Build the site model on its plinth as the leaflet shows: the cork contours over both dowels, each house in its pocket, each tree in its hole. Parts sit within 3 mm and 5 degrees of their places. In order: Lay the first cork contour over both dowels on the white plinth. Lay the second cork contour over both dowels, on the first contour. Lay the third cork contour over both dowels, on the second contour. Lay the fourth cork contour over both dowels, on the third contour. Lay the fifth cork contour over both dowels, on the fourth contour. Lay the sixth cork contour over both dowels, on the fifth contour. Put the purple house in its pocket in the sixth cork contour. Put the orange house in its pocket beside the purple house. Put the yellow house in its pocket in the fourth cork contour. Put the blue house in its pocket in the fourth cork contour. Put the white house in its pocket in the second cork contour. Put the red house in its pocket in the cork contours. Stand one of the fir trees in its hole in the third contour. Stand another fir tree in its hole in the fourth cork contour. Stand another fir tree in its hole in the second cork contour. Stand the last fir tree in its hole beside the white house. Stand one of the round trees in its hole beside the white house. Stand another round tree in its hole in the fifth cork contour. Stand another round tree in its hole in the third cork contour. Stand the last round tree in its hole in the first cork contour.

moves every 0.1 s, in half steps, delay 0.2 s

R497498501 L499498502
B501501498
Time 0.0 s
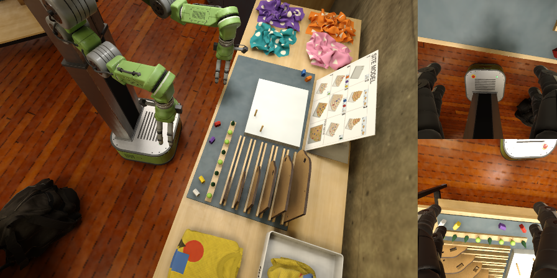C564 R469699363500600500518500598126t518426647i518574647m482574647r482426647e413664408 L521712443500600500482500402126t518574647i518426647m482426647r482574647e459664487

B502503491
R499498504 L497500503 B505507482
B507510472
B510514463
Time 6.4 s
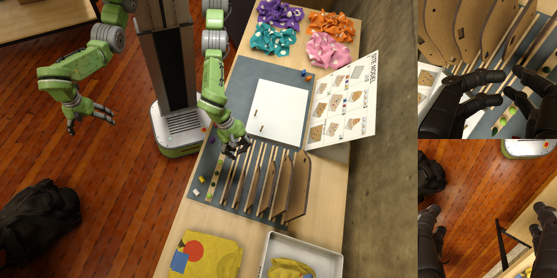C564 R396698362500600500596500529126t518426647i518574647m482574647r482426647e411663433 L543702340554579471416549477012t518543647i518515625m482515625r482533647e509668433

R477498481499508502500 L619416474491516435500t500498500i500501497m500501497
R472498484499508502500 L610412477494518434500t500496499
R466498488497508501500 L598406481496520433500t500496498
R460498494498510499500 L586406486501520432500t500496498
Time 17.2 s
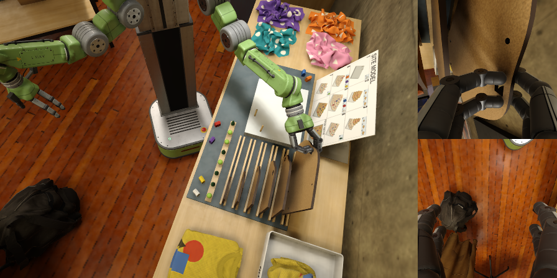C564 R345698381500600500596500473126t518426647i518574647m482574647r482426647e396663432 L595698339532552421594473520000t519522647i518513622m482514623r482524646e531671452

L586484600513500547500i500506499r500491497
L584490604514502550500m500507494
L582496605514502550500
L570502607515502548500
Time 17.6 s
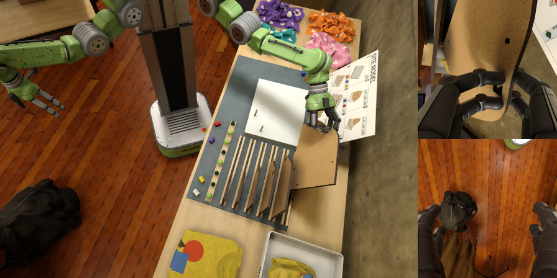C564 R345698381500600500596500473126t518426647i518574647m482574647r482426647e396663432 L611695358515567427598500520000t518521646i518513622m482516618r482522646e545662453

L557506609515502548500
L530510612514502545500e570464523
L507516617513502543500e551486531
Re500500500 L483524619513502543500e532504537
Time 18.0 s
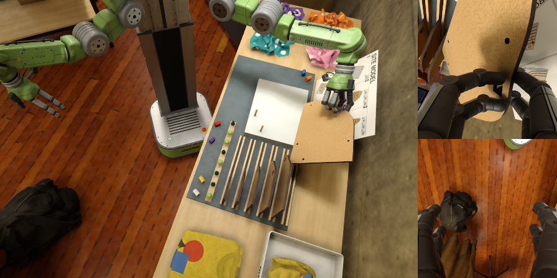C564 R345698381500600500596500473126t518426647i518574647m482574647r482426647e396663432 L624696380490575434593531521000t518522647i518513622m482517617r482523646e563651456

L467524618513502543500e523508538
L448532605514502545500e511510534
L435540587515502548500e506512525
L420552565516502550500e501518515
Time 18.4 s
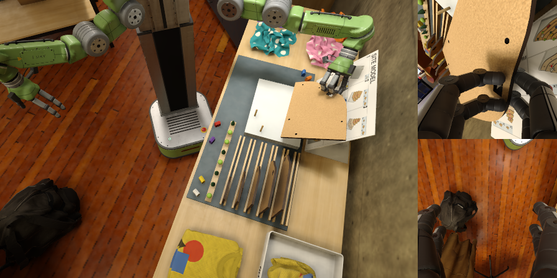C564 R345698381500600500596500473126t518426647i518574647m482574647r482426647e396663432 L620701405467574441580555524000t518522647i518513622m482517617r482523646e567653464

L412558545516504550500e495526507
L419556531512504544500e495526502
L434550519509502535500e496522501
Re500498500 L458534511505500521500e496520499
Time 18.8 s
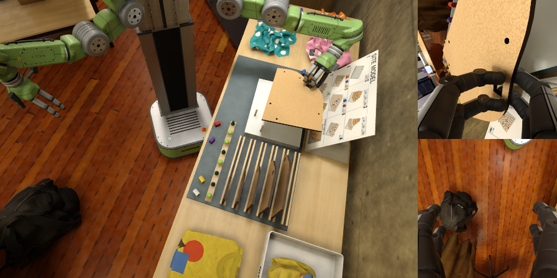C564 R345698381500600500596500473126t518426647i518574647m482574647r482426647e396663432 L604711417443564449558576531000t518522647i518513622m482517617r482523646e566658467

L477520505503502510500
L492508504
hold
L497498501499500502500
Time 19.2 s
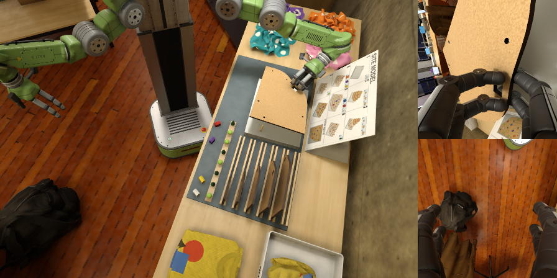C564 R345698381500600500596500473126t518426647i518574647m482574647r482426647e396663432 L597718419434558452548581533000t518522647i518513622m482517617r482523646e566661467

L497498501
hold
hold
L499502502501498498500
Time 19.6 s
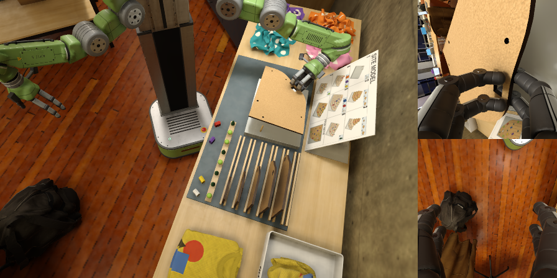C564 R345698381500600500596500473126t518426647i518574647m482574647r482426647e396663432 L597718419434558452547582533000t518522647i518513622m482517617r482523646e566660467

L499510502501496496500
L499518502504494495500
L501524503505494493500
L501520503505494493500
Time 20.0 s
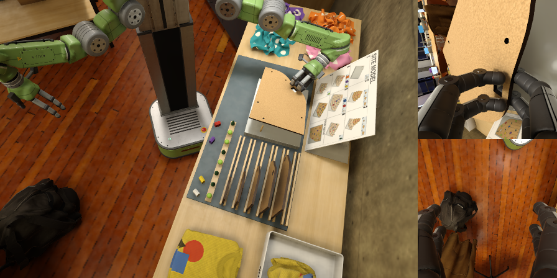C564 R345698381500600500596500473126t518426647i518574647m482574647r482426647e396663432 L597720419436560451548580536000t518522647i518513622m482517617r482523646e564663467

L499514502
L499506502501498498500
hold
L499498502
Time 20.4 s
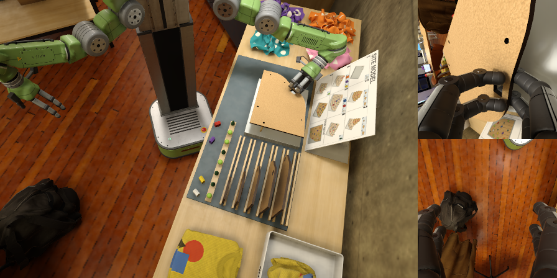C564 R345698381500600500596500473126t518426647i518574647m482574647r482426647e396663432 L597724420440563451550578539000t518522647i518513622m482517617r482523646e562666468

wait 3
L497498501
hold
L497498501
hold
hold
L497502501
L499506502
L499510502
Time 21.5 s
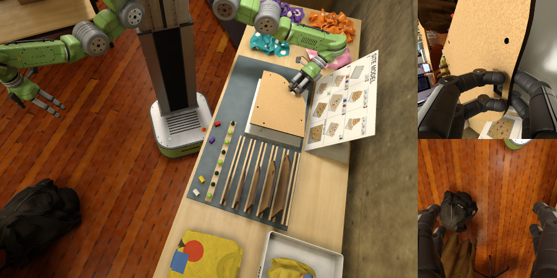C564 R345698381500600500596500473126t518426647i518574647m482574647r482426647e396663432 L597724419440563451550577539000t518522647i518513622m482517617r482523646e562667468

L499514502
L499516502501498498500
L499516502
L497518501501500496500
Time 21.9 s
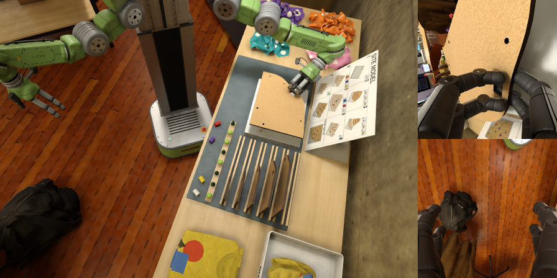C564 R345698381500600500596500473126t518426647i518574647m482574647r482426647e396663432 L597727419440563451550577539000t518522647i518513622m482517617r482523646e562668468

L497520501504500495500
L496522501505500491500
L496522501507500492500
L497518501505500493500
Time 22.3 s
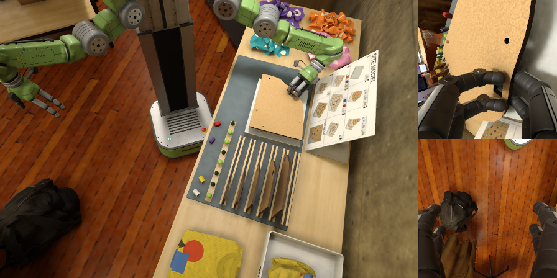C564 R345698381500600500596500473126t518426647i518574647m482574647r482426647e396663432 L597731419442566452552575541000t518521647i518513622m482517617r482523646e560671468

L498510499
L497504501501500498500
hold
hold
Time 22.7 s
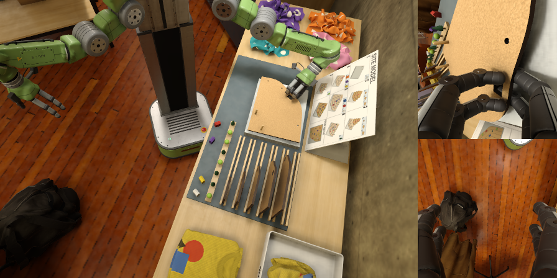C564 R345698381500600500596500473126t518426647i518574647m482574647r482426647e396663432 L597735419445570454555571543000t518522647i518513622m482517617r482523646e559673467

hold
Lt500510499i500504501m500498506r500509500
Li500506500m500497506
Li500506500m500495507
Lt500504499m500498503r500508499
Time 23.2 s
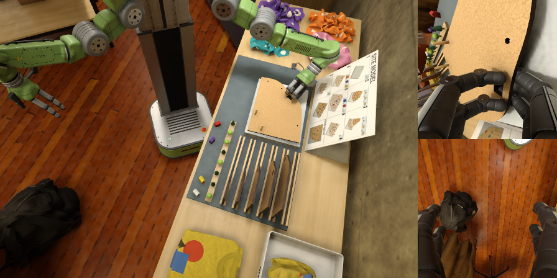C564 R345698381500600500596500473126t518426647i518574647m482574647r482426647e396663432 L597735419445570455555571543000t518529646i518516623m482516621r482529646e559673467

Li500499500m500500499r500508498
Lt500503499i500497500m500502497
Lt500503499r500503499
Lr500499502
